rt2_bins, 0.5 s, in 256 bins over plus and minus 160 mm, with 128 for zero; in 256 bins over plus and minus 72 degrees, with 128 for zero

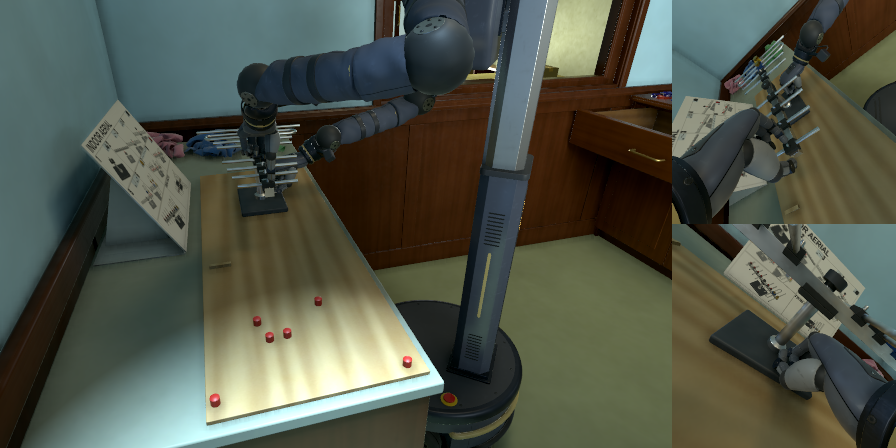R 474 166 791, 26 25 -93, 71 60 36, 0, tips 34 67 99, 20 42 63, 5 40 64, -10 37 58, -22 37 54. L 328 399 965, 0 -1 -100, -62 78 -1, 15, tips 15 -26 125, 16 -68 126, 6 -43 73, -10 -40 63, -21 -39 59. Base. Camera -166 1140 1298, 37 -80 -46, -91 -42 -1

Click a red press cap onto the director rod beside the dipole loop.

0 128 128 128 128 128 128 255 128 128 128 128 128 128 128 128 128 128 128 128 128 128 128 63 181 97 129 129 129 215 128 128 128 128 128 128 128 128 129 128 128 130 128 128 128 128 128 128
